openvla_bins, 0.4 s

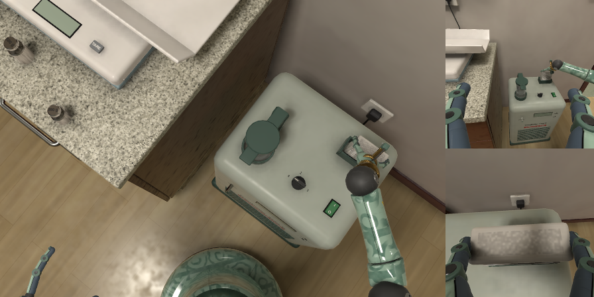R 366 4 1088, 40 -38 83, 80 60 -11, 83, tips 0 -48 97, 0 46 97. L -225 190 657, 69 -64 35, 70 70 -11, 83, tips 0 50 96, 0 -49 97. Camera 1867, 1 -18 -98

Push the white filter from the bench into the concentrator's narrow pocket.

128 132 147 128 128 128 209 128 128 128 128 128 128 128 128 128 128 128 128 255 128 128 128 128 128 128
